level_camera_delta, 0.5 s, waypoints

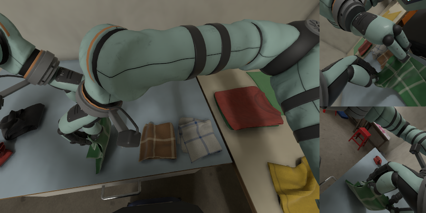R -139 276 107, -2 100 0, -99 -2 -14, 0, tips 11 38 102, 20 45 104, 4 47 104. L -152 277 189, 2 100 1, -99 2 -14, 0, tips 14 -37 103, 17 -48 106, 5 -45 104. Base. Head -5 38. Camera 565, 2 82 57, 100 -3 0

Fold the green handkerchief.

R488445522500500500500t505522487i497484491m500491496 L490446522500500500500t503473485i499522490m500508496 B500500500
